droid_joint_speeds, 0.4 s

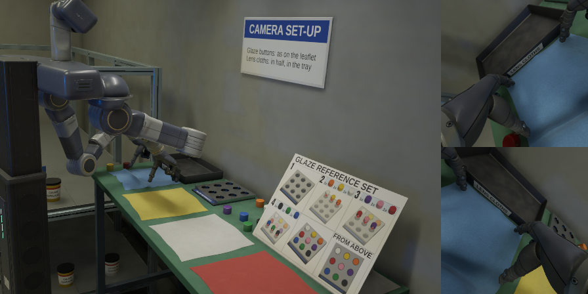R joints 5 69 -94 84 39 -83 92, 470 54 24, -13 3 -99, 98 -12 -13, 96, tips 15 -12 123, 24 106 124, 6 109 125, -9 40 66, -21 39 59. L joints 3 24 14 92 11 -92 -32, 508 258 24, -14 3 -99, -95 29 14, 96, tips 15 12 123, 24 -106 124, 6 -110 125, -9 -40 66, -21 -39 60. Torso joints 608. Base. Camera -525 -1304 627, 67 69 -26, 73 -68 6

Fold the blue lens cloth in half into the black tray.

[-0.01, 0.00, 0.01, 0.11, -0.05, -0.10, 0.10, 0.10, 0.000, 0.031, 0.006, 0.000, -0.017, 0.003, 0.003, -0.019, 0.001, 0.000, 0.000, -0.003, 0.000, 0.000, 0.000, 0.01, -0.05, 0.02, 0.14, 0.04, -0.05, 0.01, 0.06, 0.000, -0.017, 0.004, 0.000, 0.020, 0.003, 0.003, 0.023, 0.003, 0.000, 0.000, 0.000, 0.000, 0.000, 0.000, 0.000, 0.000, 0.000, 0.000]
